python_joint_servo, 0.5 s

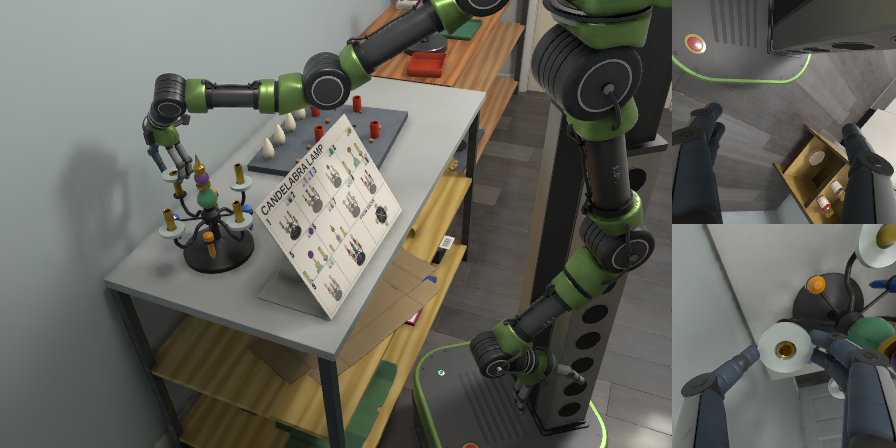R joints 6 54 42 -26 -66 -137, 800 -338 981, 0 0 -100, -71 70 1, 51, tips 0 -34 145, 12 35 147, -12 35 147. L joints 1 -26 71 -1 -109 -1, 20 222 594, -39 0 -92, -92 0 39, 126, tips 0 75 145, 12 -74 147, -12 -74 147. Torso joints 650. Base. Camera 559 1006 1810, -9 -78 -62, -98 17 -7
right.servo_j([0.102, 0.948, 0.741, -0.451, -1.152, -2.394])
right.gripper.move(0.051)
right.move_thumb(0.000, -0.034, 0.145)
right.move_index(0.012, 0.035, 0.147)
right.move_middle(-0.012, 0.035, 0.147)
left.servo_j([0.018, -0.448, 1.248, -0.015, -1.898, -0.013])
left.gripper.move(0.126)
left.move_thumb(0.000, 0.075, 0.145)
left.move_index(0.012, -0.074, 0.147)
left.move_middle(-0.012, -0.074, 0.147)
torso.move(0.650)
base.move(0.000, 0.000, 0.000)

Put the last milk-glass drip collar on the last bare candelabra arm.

right.servo_j([0.101, 0.965, 0.564, -0.491, -1.009, -2.310])
right.gripper.move(0.037)
right.move_thumb(0.000, -0.023, 0.143)
right.move_index(0.012, 0.027, 0.146)
right.move_middle(-0.012, 0.026, 0.146)
